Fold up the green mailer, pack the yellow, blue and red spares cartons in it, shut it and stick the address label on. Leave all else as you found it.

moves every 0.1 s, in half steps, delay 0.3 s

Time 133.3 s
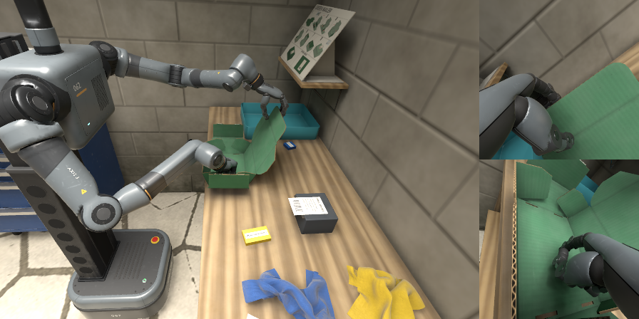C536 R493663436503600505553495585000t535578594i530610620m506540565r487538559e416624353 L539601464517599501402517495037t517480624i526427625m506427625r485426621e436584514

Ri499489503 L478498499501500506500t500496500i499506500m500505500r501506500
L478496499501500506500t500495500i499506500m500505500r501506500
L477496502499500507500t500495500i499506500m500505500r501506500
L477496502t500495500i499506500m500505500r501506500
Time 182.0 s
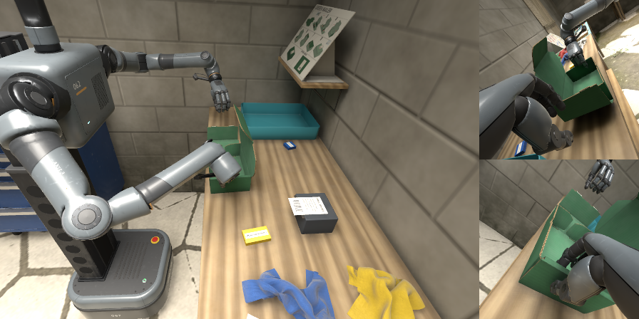C536 R492651416501599516497484599000t515537623i524555623m506546561r486543557e423608335 L481622516513595473460530586034t517478623i526428625m506428624r485428621e380582552

Lt500508502i501490502m500507496r500505498
Lt500520502i502479502m500524478r501518487
Lt500527500i502476500m500525463r502529468
Lt500525497i502479497m500515463r501525455
Li501488497m500505477r500511463
Lm500503490r500502480
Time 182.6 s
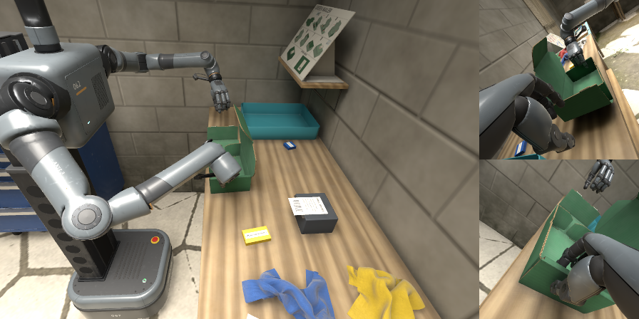C536 R492651416501599516497484599000t515537623i524555623m506546561r486543557e423608335 L481622516513595473460530586043t517488625i527416627m506440617r486436616e380582552

Lt500503499m500501494r500500493
hold
Lr500500499
hold
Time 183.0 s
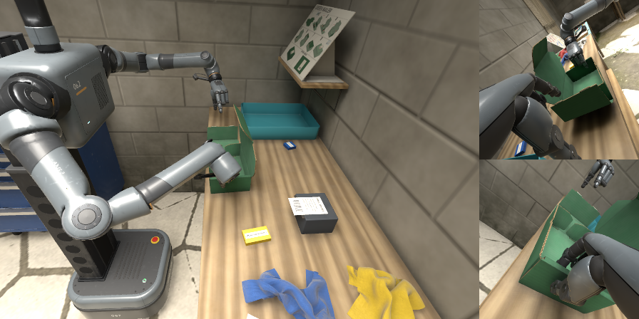C536 R492651416501599516497484599000t515537623i524555623m506546561r486543557e423608335 L481622516513595473460530586069t517512622i529395624m506456579r487460569e380582552

hold
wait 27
L505506496497504499500t500489502i499505501
L505510491495506498500t500483502i499511501
L504512489493506499500t500484501i499511501
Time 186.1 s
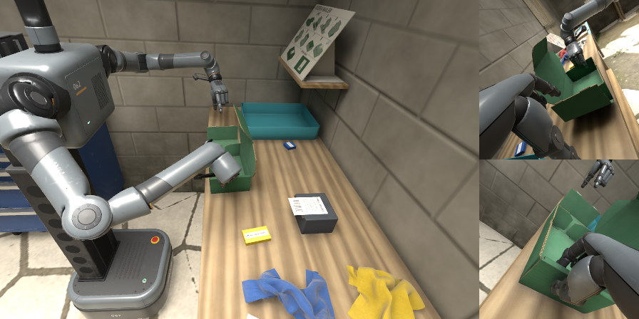C536 R492651416501599516497484599000t515537623i524555622m506546561r486543557e423608335 L481622516513595473460530586070t517513622i529395624m506456575r487460567e380582552

L504514489495506498500t500489500i499511500
L504514489495506498500t500490500i499511500
L504512489495506498500t500487500i499511500
L504512489493506499500t500487500i499511500
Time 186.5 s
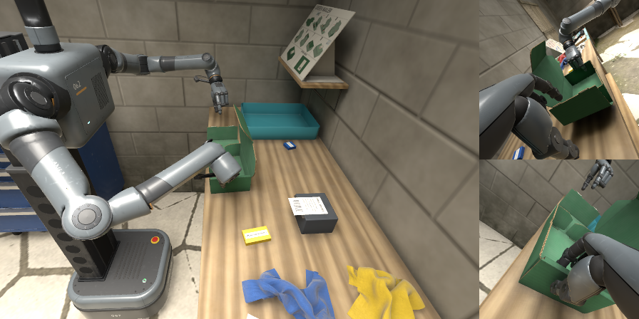C536 R492651416501599516497484599000t515537623i524555622m506546561r486543557e423608335 L481624514513594468464534587048t517496624i528407625m506456575r487460567e381584551

L505512491493506499500i499511500
L505516491495506498500t500501499i500503499
L505516491495506498500t501489497i499514497m500500497r500500498
L504518489493506499500t500499500i500504500m500500499r500499500
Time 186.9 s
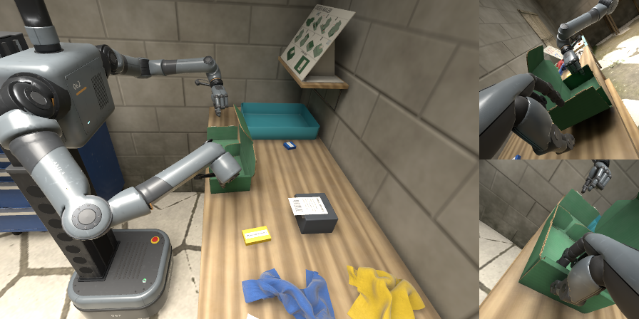C536 R492651416501599516497484599000t515537623i524555622m506546561r486543557e423608335 L481626512513592463468539587026t517481624i526421625m506456575r487460567e383588549

L504522489493504499500t500498500i500503500r500500501e507512497
L504524489493504499500t501486497i499513497m500500499r500500499
L506524493495502498500t500501501i500498501m500500501r500501500
L506526493493500499500
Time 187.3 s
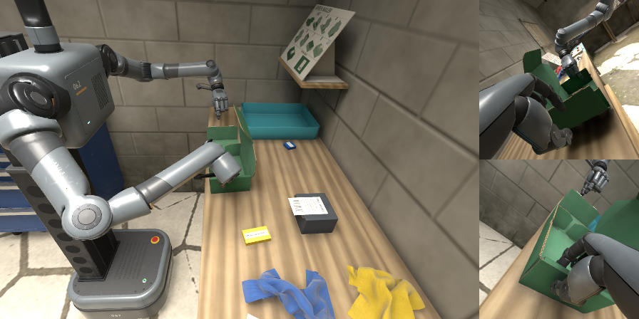C536 R492651416501599516497484599000t515537623i524555622m506546561r486543557e423608335 L481630510513590458473544586016t517476623i526431624m506456574r487459566e385591547

L504526494493500499500r500500501
L504526494495500498500
L504526494495500498500t500502500
L504528494493500499500
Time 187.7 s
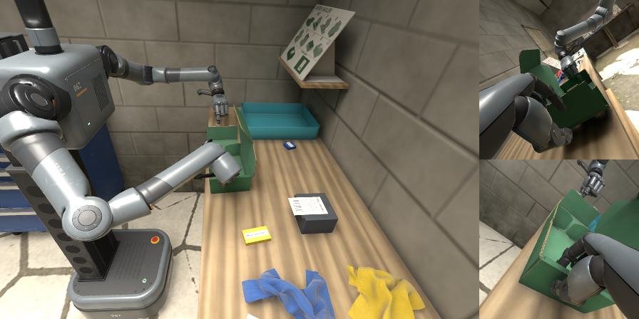C536 R492651416501599516497484599000t515537623i524555623m506546561r486543557e423609335 L482635508513588454475548584016t517476624i526430625m506456575r487460566e386595546

L506526493493500499500
L506526493495500498500
L505524491495500498500
L507516475
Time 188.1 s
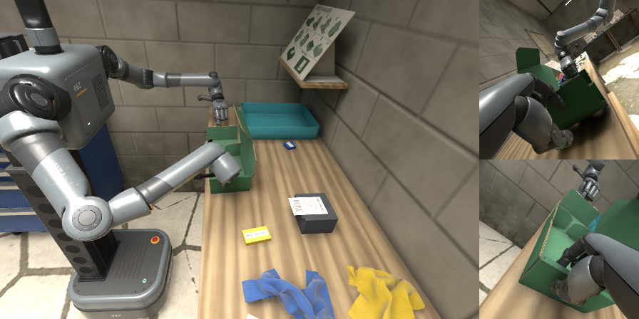C536 R492651416501599516497484599000t515537623i524555622m506546561r486543557e423609335 L482640506515585449476553581019t517478624i526429625m506456575r487460567e386599544

L511506456
L512498444e504500498
L512492444503500501500e504496500
L511490447
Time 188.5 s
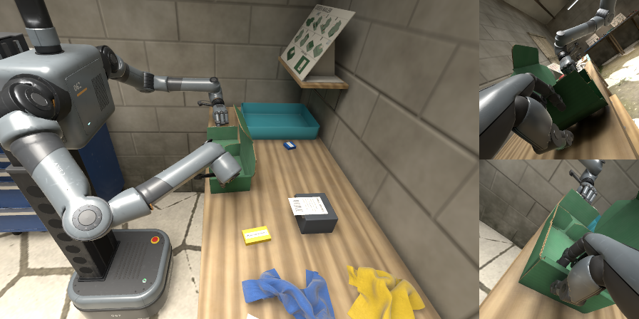C536 R492651416501599516497484599000t515537623i524555622m506546561r486543557e423609335 L483644502516583447477556580020t517479624i526429625m506456575r487460567e387602541

L510492448505500502500
L510498449507500501500
L511506456505500502500i500500499
L508514468505500502500
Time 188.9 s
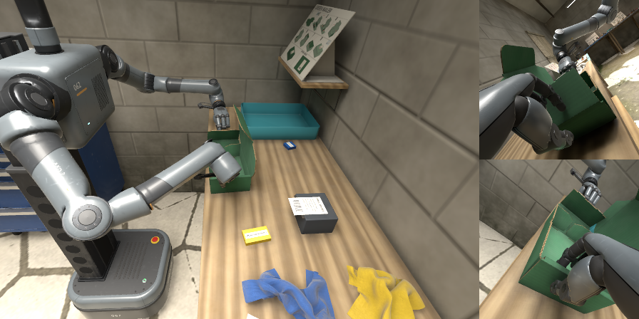C536 R492651417501599516497484599000t515537623i524555622m506546562r486543557e423609335 L485642490515584448476554581019t517479624i526429625m506456575r487460567e388603541

L507516482
L505520487503500501500
L504522489
L504522489503500501500i500502500
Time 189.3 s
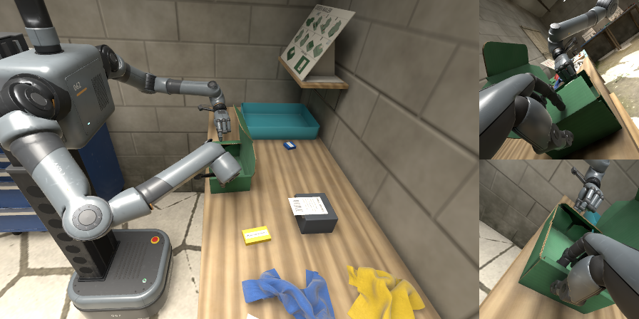C536 R492651417501599516497484599000t515537623i524555623m506546562r486543557e423609335 L486643482514586452476550583020t517479624i526428624m506456575r487460567e390603540

L504522489505500502500
R499518498 L504522489508500503500
L505524491510498502500i500505501
L505526491512498503500
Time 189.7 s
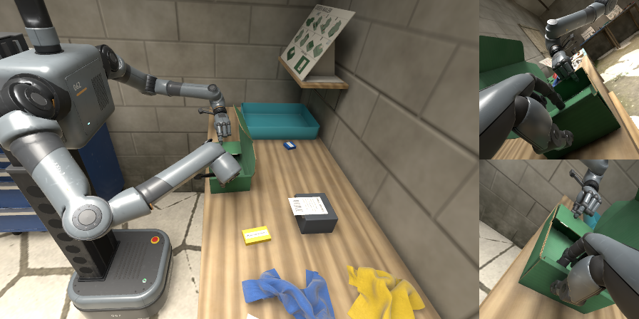C536 R492651417501599516497484599000t515537623i524555623m506546562r486543557e423609335 L487646479514587453476549583021t517479624i526426625m506456575r487460567e391604539

L504526494513500505500
Li499508499
Li499508499
L502510504503500501500i499508498
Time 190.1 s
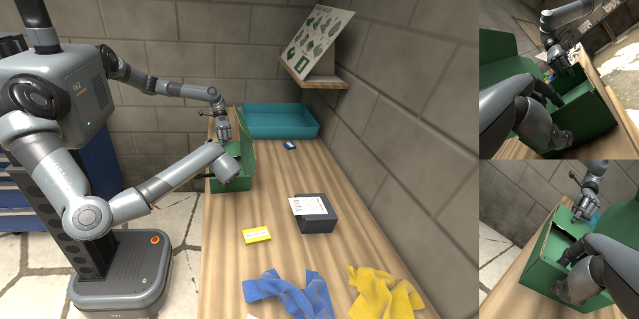C536 R492651417501599516497484599000t515537623i524555623m506546562r486543557e423609335 L487649477513590459474543586022t517479624i526424626m506456575r487460567e393604538

hold
Lm500500501
Li499508498
Lt500494500i500504499
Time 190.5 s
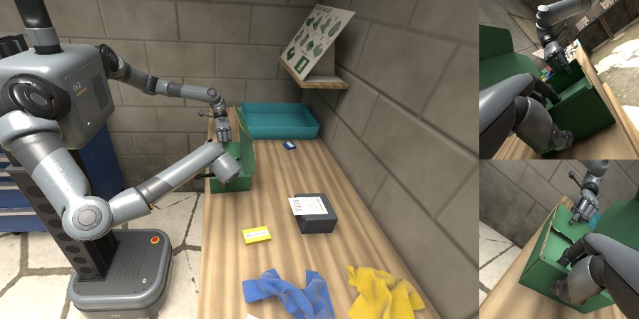C536 R492651417501599516497484599000t515537623i524555623m506546562r486543557e423609335 L487650477512591460474541587021t517479624i526427626m506456574r487460567e393604538

Rt507533484 L503510503503502503500i500502500m500500501
L503508501t500494500i500501500
L504508500503502503500t500495500
L504508500503504501500t500496500
L506506499t500495500
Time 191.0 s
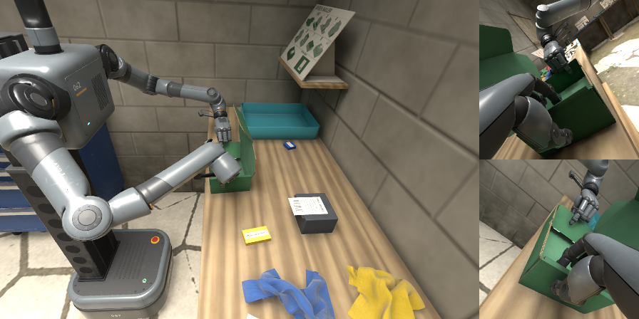C536 R492651417501599516497484599000t515537623i524555623m506546562r486543557e423609335 L487650477512591461475541588017t517475624i526426625m506456574r487460567e394604538

Rt507532485i498477487 L505508498501502502500t500495500
L504510498502502504500t500495500
Lt500495500
L504512500503500501500t500495500
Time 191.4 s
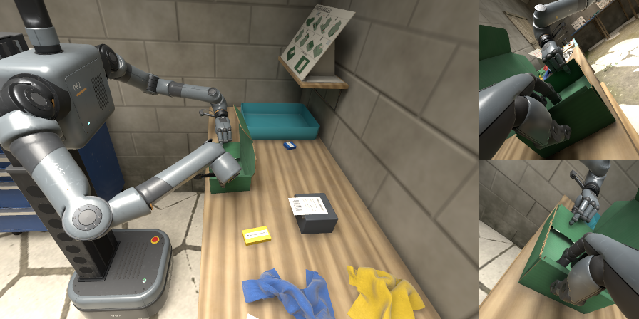C536 R492651417501599516497484599000t515537623i524555623m506546562r486543557e423609335 L487650477511592462476540589012t517470624i526425625m506456574r487460567e395603538

L504514500t500495500
L504516500t500495500
L504518498t500495498i499508499
L504520498503500503500t502483493i499520495m500500499r500500498
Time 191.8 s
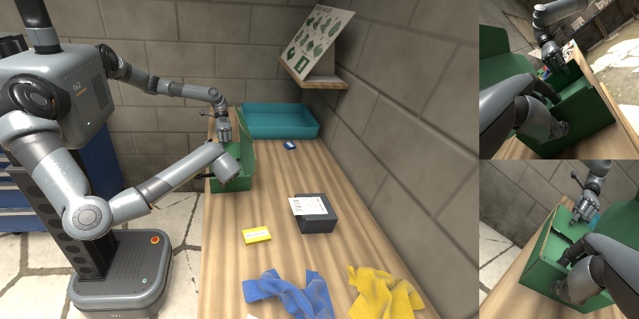C536 R492651417501599516497484599000t515537623i524555623m506546562r486543557e423609335 L487650476510592462477539589006t517464624i526425625m506457573r487460567e395603538

Lt504472486i498531489m500500497r500500497
L504522498t505469483i498529488m500500497r500500497
Lt505467483i498529488m500500497r500500497
Lt505469484i498529488m500500497r500500497
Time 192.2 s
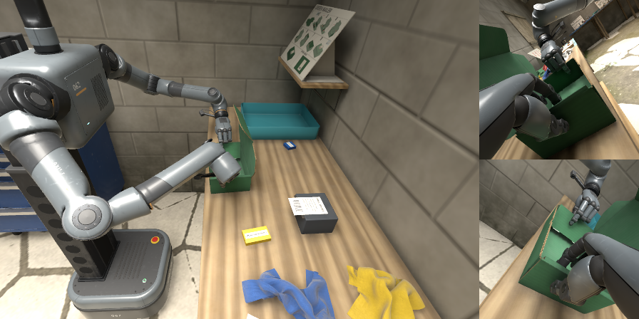C536 R492651417501599516497484599000t515537623i524555623m506546562r486543557e424609335 L487650476511592463477538589001t517460624i526430625m506456572r487460566e395603538

Lm500500497r500500497
L504520498r500500497
hold
Lm500501498r500499497
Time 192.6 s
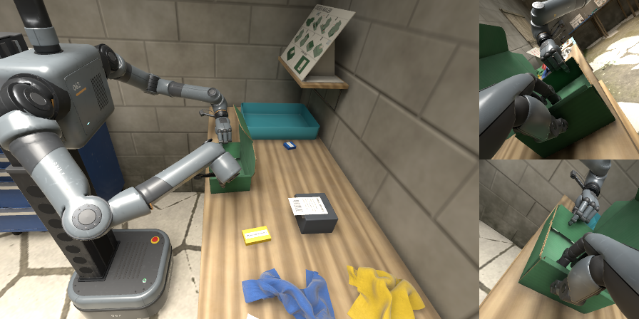C536 R492651417501599516497484599000t515537623i524555623m506546562r486543557e424609335 L487651476511593464477538590000t516459623i525432624m506454568r487460562e396603538

Rt507530486i498479488 L504520498t505472486i498527489
Rt506529487i498480489 L505522498502500504500t504473487i498526490
Rt506528488i498481490 L505524496504500505500t504474488i498525491r500499499
Rt506527488 L505526496t504475488m500501499
Rt506526489i498482491 L505528496506502504500i498524491r500499499
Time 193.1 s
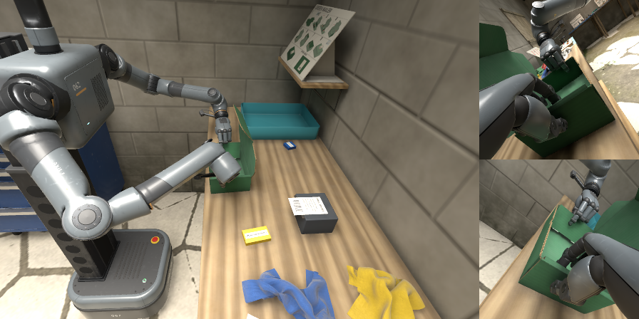C536 R492651417501599516497484599000t515537623i524555623m506546562r486543557e424609335 L487651476511593464476537590000t516458623i525432624m506453566r487459558e396603538

L505530496509502505500e511496500
L506532493511500506500t504476489i498523492m500502499r500499500
L506534493514500507500
L506536493516500506500m500502499
